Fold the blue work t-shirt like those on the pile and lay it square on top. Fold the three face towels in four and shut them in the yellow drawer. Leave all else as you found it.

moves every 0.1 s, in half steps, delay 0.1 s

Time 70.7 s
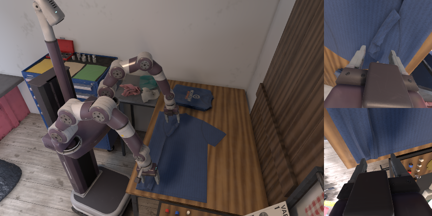C540 R493752399520598496596480481070e444638411 L528752516520598496404521519070e479636517

R487512502498500487504 L493512498498500487504
R491512501498500487500 L496512498498500487500
R494514499497500490500 L497512500499500488500
R497516500499500491500 L500516500499500491500
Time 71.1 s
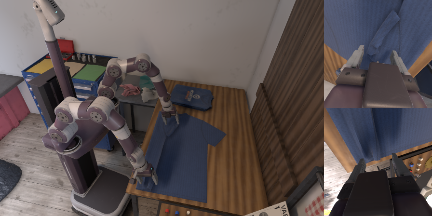C540 R490755400529595495594470482078e441639412 L527755516529596494406529519079e476640517

R502518499498500494500 L506520498498500494500
R508518497 L512518496
R515516497500500500503 L520514493
R515510497 L522508494
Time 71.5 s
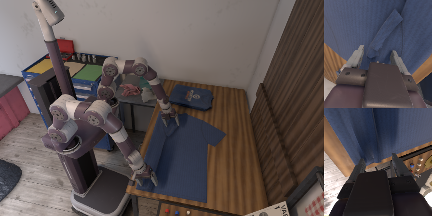C540 R491759399534594493592466482078e439645412 L529759516533594494408534518079e473646517

R515502497 L524500495
R518498497 L525498494
R519498496 L527498493
R519498496 L530498493
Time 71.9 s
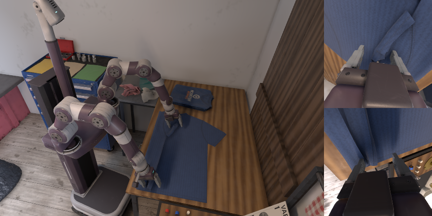C540 R495761398533594494592466482081e443646411 L535761514533594494408534518079e479647516

R521498495 L531498492
R521498495 L530498493
R521498495 L530496493
R522498496 L531496492
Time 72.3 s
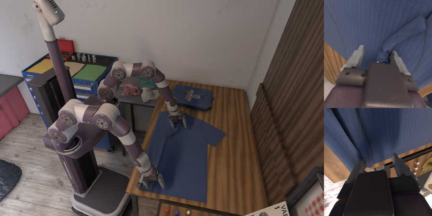C540 R500761397533594494592466482081e447647410 L542761513533594494408533518079e484648516

R522498496 L531498492
R521498495 L531498492
R521498495500500497500 L532496494
R521498495 L531496492
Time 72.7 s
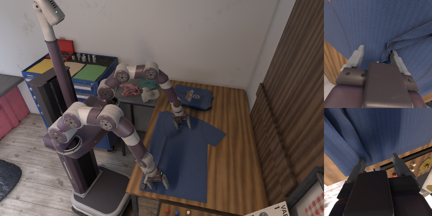C540 R505761396533594494592466482081e450648410 L549761512533594494408533518079e489651515

R521498495 L531496492
R519498496 L527498493
R518498497 L521498495
R515494497 L515494497
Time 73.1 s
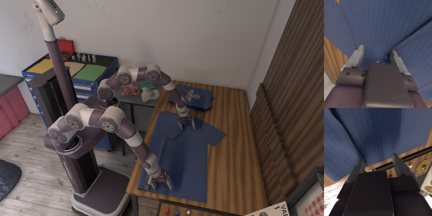C540 R510761395534594494592466482081e452650409 L556761510533594494408533518079e492654514

R510490497 L509490499
R509484499 L506482498
R508476497 L506474498
R508466497 L506468498
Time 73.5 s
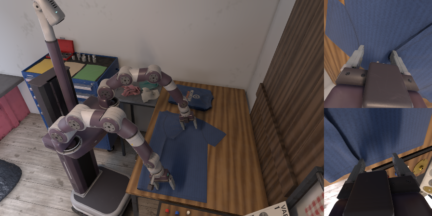C540 R514759395534594494592466482081e453650409 L559759510533594494408534518079e492654513

R508462497 L503464498
R503468498 L502466499
R502474499 L499472498
R500480500e497496502 L499478498e502482499
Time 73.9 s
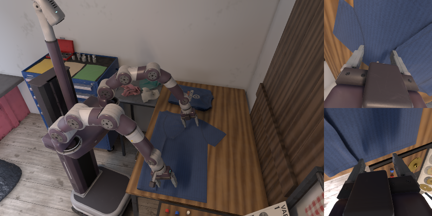C540 R515752395534594494592465482081e451646410 L561752509533594494408534518079e491650513

R500488500 L499486498
R499494498
hold
hold
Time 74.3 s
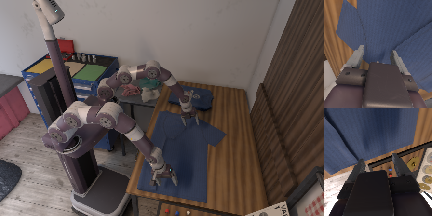C540 R516749395534594494592466482081e450645410 L561749509533594494408534518079e491647513

hold
R498492501 L498492501
R498480501e503484500 L498480501e502484499
R497464500e503468498 L497464500e502466499
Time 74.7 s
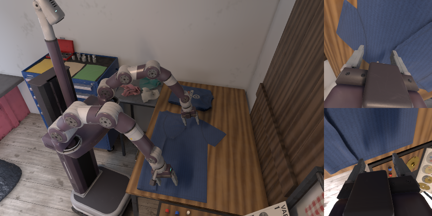C540 R516748395534594494592466482081e450644410 L561748509533594494408534518079e490647513

R497452500e502458499 L497452500e502458499
R497450500e500456500 L497448500e499456498
R497452500e500458500 L497450500e499456498
R497462500e503466498 L497462500e502464499
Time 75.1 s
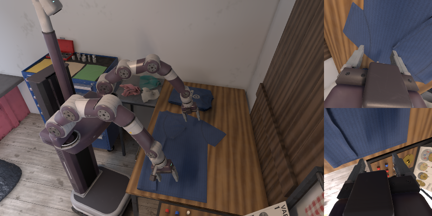C540 R516738395534594494592465482081e450635410 L561738509533594494408534518079e490638513

R499476498e506478498 L497476500e504478499
hold
hold
hold
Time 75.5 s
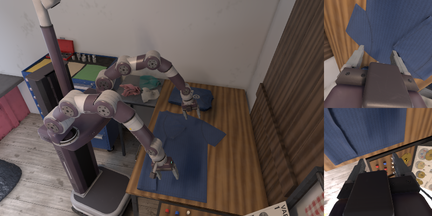C540 R516734394534594494592466482081e450629410 L561734509533594494408534518079e491632513

hold
hold
B503501501
B511504504
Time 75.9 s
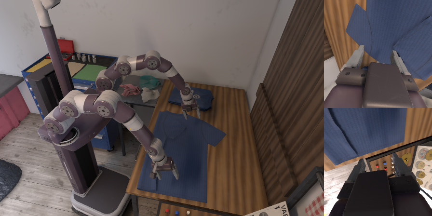C540 R516734395534594494592465482081e450629410 L561734509533594494408534518079e490632513

B522509507
B532513511
B541517514
B548520517
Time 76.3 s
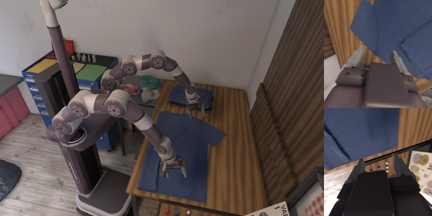C540 R530734398534594495592465485081e461630411 L571734514534594495407534516079e499633515

B553521518
B555522519
B553522519
B549520517
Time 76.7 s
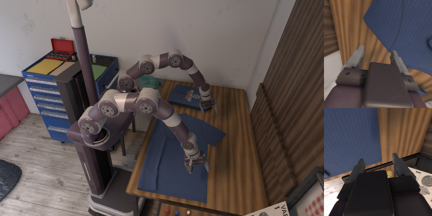C540 R560734406534594497593466490081e489630416 L595734525534594496406534511079e522633522

B543517515
B536514512
L493494498 B526511509
B514506505
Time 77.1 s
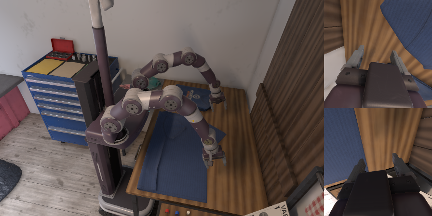C540 R582734414534594498594466494081e512629421 L612734534534594498406534507079e540632528

hold
hold
hold
hold
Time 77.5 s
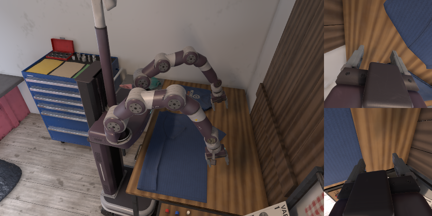C540 R583734415535594498594465494081e517629422 L613733535534594498406534506079e543632530

hold
hold
hold
hold
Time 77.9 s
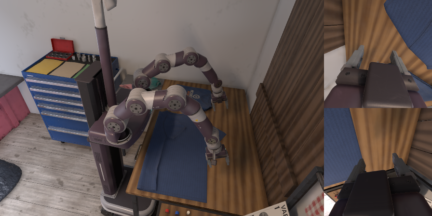C540 R584734415534594498594466494081e517630422 L614734535534594498406534506079e543632529

hold
hold
R494500492501500502497 L500500493
R487500485 L498500484500502503497
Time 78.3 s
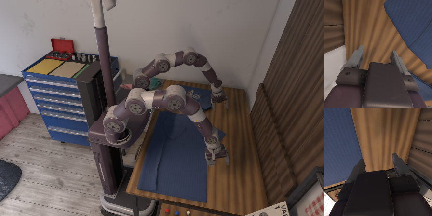C540 R584734415534594498594466494081e517629422 L614734535534594498406534506079e543632530

R476502473501502504496 L496500471502502506500
R465504461501504509493 L497502458501502509497
R455510449501504512500 L497510445503504510500
R449518440501504514495 L497516438502506513496
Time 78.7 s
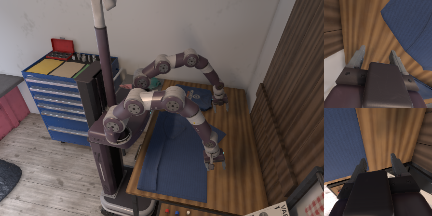C540 R578735408530595499595470492071e516629419 L614735527529596498405529508073e544633526

R450524442502506516500 L496522441501506514500
R453528445502506516495 L496526444501506514495
R457530452501506514500 L496530451502504513500
R459532458501506514495 L495532456502504513496
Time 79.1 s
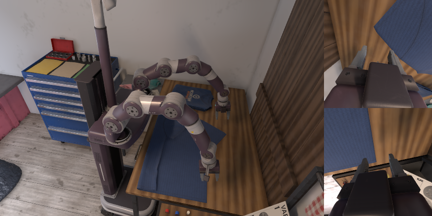C540 R568741396518598499598482488061e515631411 L614741515517598499402517512064e548640518

R464536464501506514500 L496534464499506513500
R469538468501506514495 L495538469499506513496
R474540474502506516500 L495540476502506513500
R477542479501504514500 L495542484502504513500
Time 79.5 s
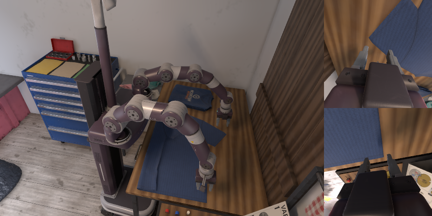C540 R561750388507600500598493483051e516637405 L613749507507600499402507517056e551651513

R484544485500502510500 L495546489501504509500
R489546491501502504500 L494548495501502504500
R492544493501502502500 L496544498
R495538496 L497538500
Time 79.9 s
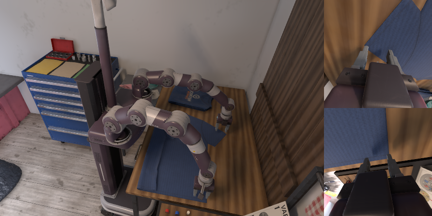C540 R558760385500600501598500481051e519646401 L612760505500600500402500519056e553665511

R496528498 L497528500
R497516500 L497516500
hold
R498500501
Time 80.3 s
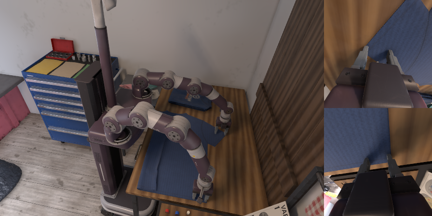C540 R558766384500600501598500481051e520652400 L612766504500600500402500519056e553672511

R498498501500500500497
R498498501500500500509
hold
hold
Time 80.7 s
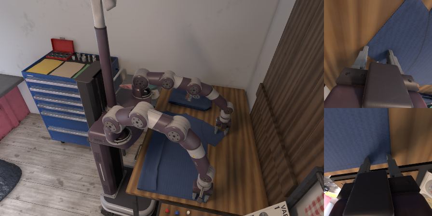C540 R558766384500600501598500481050e520652400 L612766504500600500402500519056e553672511

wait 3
R498498501 L497498502
hold
hold
R498498501
hold
hold
R498500501 L497500500
R498502501 L497502500
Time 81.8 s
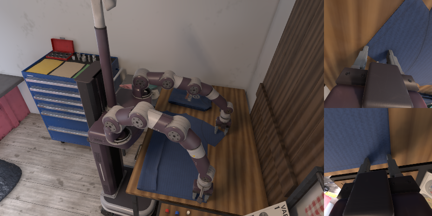C540 R558766384500600501598500481050e520652400 L612766504500600500402500519056e553672511

R498504501 L498504501
R497504500 L497504502
R497504500 L496506501500500500497
L496506501
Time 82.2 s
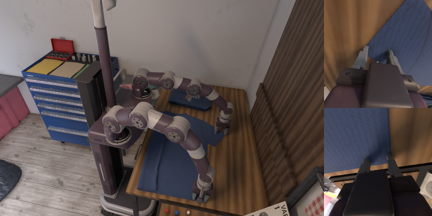C540 R558767384500600501598500481050e520653400 L613767504500600500402500519054e553673511

R498504501 L496506501
R498504501500500500493 L496506501498500501494
R496504501 L494506502
R494504502500500500490 L491506501501500502493
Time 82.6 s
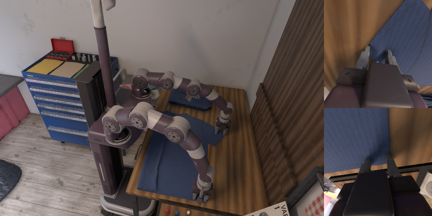C540 R558767384500600501598500481043e520653400 L612767504500600499402500519047e553674511

R491504501 L488504501
R490504503500500500494 L487504502500502500493
R488504504 L487506502
R490504503500500500494 L487506502501500502493
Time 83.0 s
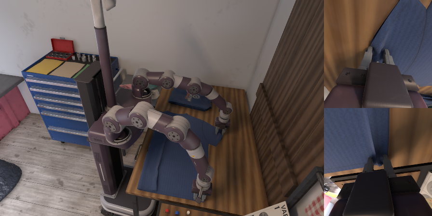C540 R557767384500600500598500481030e520653400 L611767505501600500402501519034e553672511

R490504503 L487504502
R490504503500500500493 L487504502501500502493
R490504503 L487504502
R490504503501500502494 L487506502500500500493
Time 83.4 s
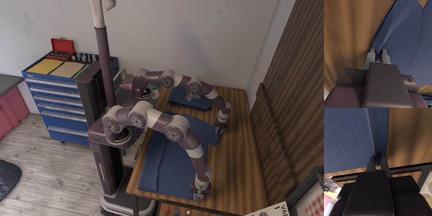C540 R555767385500600500598499481018e520652400 L610767505500600500402500519020e553669511

R488504504 L488504504
R490504503500500500495 L488504504500500503495
R490504503 L488504501
R490504503 L488504501500500500495
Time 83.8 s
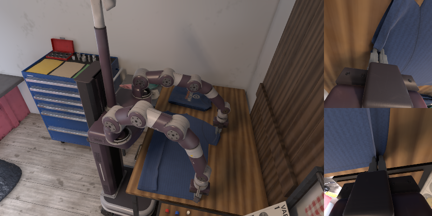C540 R554767385500600500598499481007e519651400 L608767505500600500402500519008e553667512

R487504502 L487504502
R487504502 L487504502
hold
L493506500
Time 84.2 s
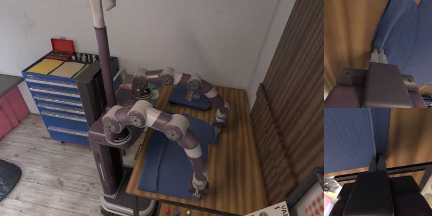C540 R553767385501600500598499481007e519650400 L607767506501600500402501519004e553665512

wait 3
L494500502
R494502502 L493492500
R494496502 L494478499501500502500
R494490502501500502500 L494462499501500502500
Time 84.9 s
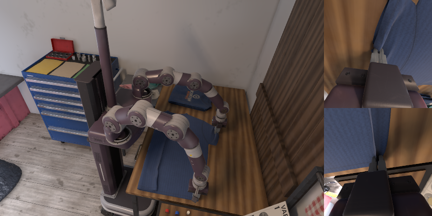C540 R553767385500600500598500481007e519650400 L606766506500600500402500519004e553664512

R494484502501500502495 L488448501
R492480503 L482438503
R490478503 L472438506
R488480501 L466442508
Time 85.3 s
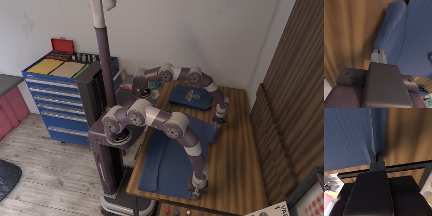C540 R551763386500600500598500481004e518647400 L603755506500600500402500519004e551653512

R488482501 L460446509500500503500
R487482502 L455450510
R485482503 L451454511
R484486505 L445456513
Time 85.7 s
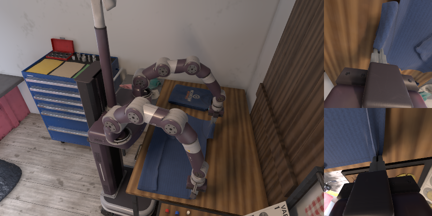C540 R549760386500600500598501481004e516643401 L595743508500600500402500519004e546639513

R482488503 L442464512
R481490504 L439476512
R482492503 L438482513
R482496503 L436486514
